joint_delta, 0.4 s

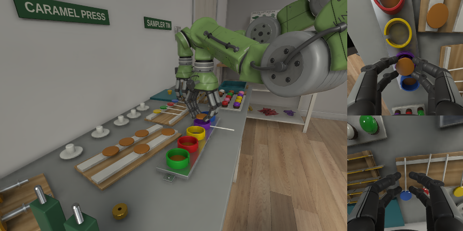R joints 7 25 27 44 141 117 46, 612 -263 51, 0 0 -100, 4 100 0, 15, tips 18 -16 147, 18 16 147, -18 15 147, -18 -15 147. L joints -37 8 28 70 129 135 -20, 447 -75 58, 0 0 -100, 99 -11 0, 29, tips 18 22 146, 18 -23 146, -18 -22 146, -18 22 146. Torso joints 753. Base. Camera 226 461 298, 49 -78 -39, -85 -52 -3

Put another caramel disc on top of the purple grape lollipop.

R498508475495517470524498t500503500i500497500m500497500r500503500 L500504489498511484511496t500499500i500502499m500502500r500499500 B500500500
